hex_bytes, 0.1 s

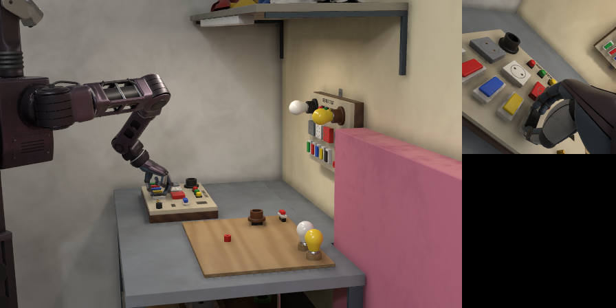R -240 505 2057, 2 100 3, 98 -3 21, 28, tips 13 19 103, 20 59 104, 5 59 104, -8 34 50, -18 33 45. Base. Camera 564, 0 18 98, 100 2 0

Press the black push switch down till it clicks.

8018017FB800800800D72800800800800800800800800800800800800800800800800800800
